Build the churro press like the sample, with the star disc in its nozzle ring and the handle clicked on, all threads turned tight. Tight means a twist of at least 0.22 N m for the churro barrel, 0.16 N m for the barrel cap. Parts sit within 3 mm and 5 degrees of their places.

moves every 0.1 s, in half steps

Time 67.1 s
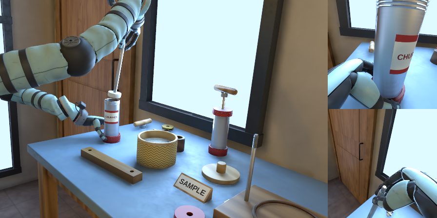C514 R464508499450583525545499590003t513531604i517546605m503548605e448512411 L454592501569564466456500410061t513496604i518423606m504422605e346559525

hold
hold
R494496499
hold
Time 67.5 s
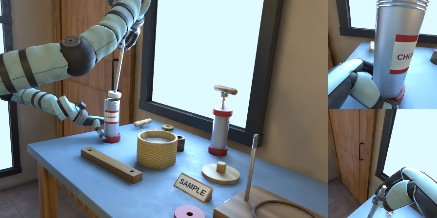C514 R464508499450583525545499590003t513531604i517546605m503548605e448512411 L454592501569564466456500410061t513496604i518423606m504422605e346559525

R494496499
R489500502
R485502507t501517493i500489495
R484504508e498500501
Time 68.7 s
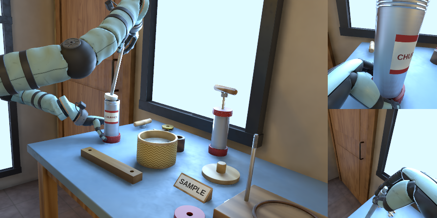C514 R463511501450583525544499590002t513531604i517544605m503548605e448513411 L454592501569564466456500410061t513496604i518423606m504422605e346559525

R502500499
R499502498
R497502499
R494502499
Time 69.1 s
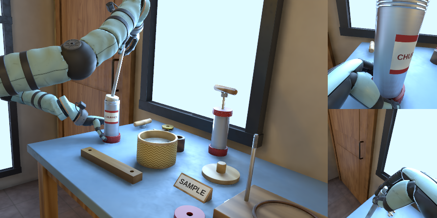C514 R463512501450583525545500590002t513531604i517544605m503548605e449514411 L454592501569564466456500410061t513496604i518423606m504422605e346559525

R494504499
hold
hold
R494496499
hold
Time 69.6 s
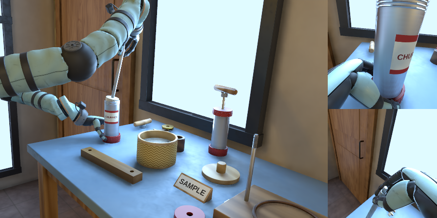C514 R463513501450583525545499590002t513531604i517544605m503548605e449515410 L454592501569564466456500410061t513496604i518423606m504422605e346559525

R493498500501500497500t500516494m501490495
R481514500499500491500
R468534501499500487500
R462548500498500482500
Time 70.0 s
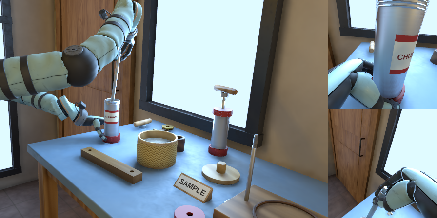C514 R459519501457586525545496589002t513531604i517544605m503548605e450517407 L454592501569564466456500410061t513496604i518423606m504422605e346559525

R464556499500500481500
R474568500500500488500
R485580502500500496500
R494584501
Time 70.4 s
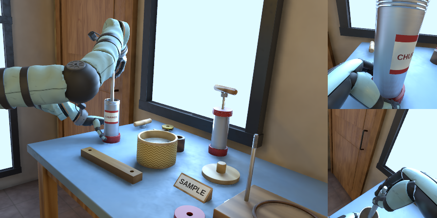C514 R455534501464590525544493589002t513531604i517544605m503548605e453525401 L454592501569564466456500410061t513496604i518423606m504422605e346559525

R497580499500498500500
R496560498
R496538498
R497516499
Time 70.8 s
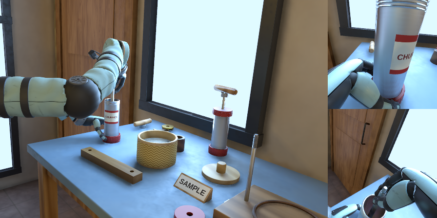C514 R455548501463590525544493590002t513531604i517544604m503548605e454533399 L454592501569564466456500410061t513496604i518423606m504422605e346558525

hold
hold
R497500499t500513496i500494498m500493497
R497500499500502500500t500504499i500498499m500497499
Rt500499500i500501500m500501500
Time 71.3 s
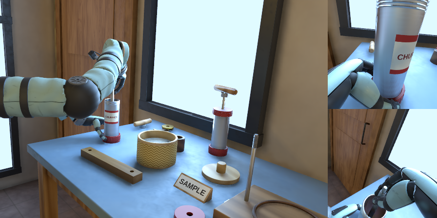C514 R455548501464590525544493589003t513530605i517544605m503548605e454533399 L454592501569564466456500410061t513496604i518423606m504422605e346559525

Rt500499500i500501500
Rt500498500i500502500m500502500
R497494499t500498500i500503500m500502500
R497472499t500495500i500508500m500506500
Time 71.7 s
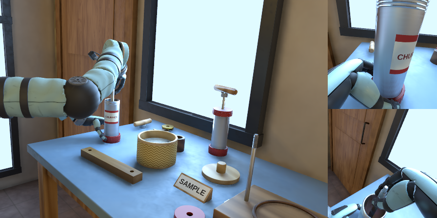C514 R455549501464590525544493589008t513528605i517546605m503550605e454533399 L454592501569564466456500410061t513496604i518423606m504422605e346559525

R496450498t500490500i500514501m500511500
R499438494499498498500t500485500i500517501m500515500
R506440482497496495500t500483500i500518500m500517500
R524472450495492491500t500482500i500518500m500517500
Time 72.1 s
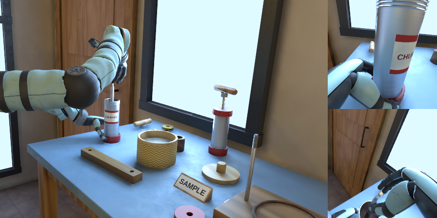C514 R456537499465590524543493590039t513514605i517564606m503566605e453527399 L454592501569564466456500410061t513496604i518423606m504422605e346559525

R542508416494490490500t500482500i500518500m500517500
R552526398493490488500t500484499i500514500m500515500
R555532394493490488500i500509500
R554534397493490488500i500505499
